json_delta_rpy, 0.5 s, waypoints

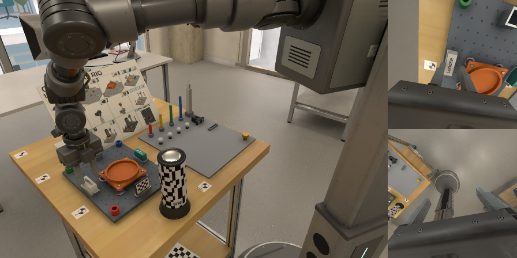R 329 -201 489, 0 0 -100, 0 -100 0, 110. L 238 710 72, 0 0 -100, 48 -88 0, 34. Base. Camera -428 604 601, 80 -28 -53, -34 -94 -1

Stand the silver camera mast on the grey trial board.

{"right": {"position": {"x": 0.3, "y": -0.1, "z": -0.1}, "rotation": {"roll": 0.0, "pitch": -0.1, "yaw": 0.0}}, "left": {"position": {"x": 121.2, "y": -148.5, "z": 61.2}, "rotation": {"roll": -0.5, "pitch": 0.0, "yaw": 0.0}, "grip": 0.38}}
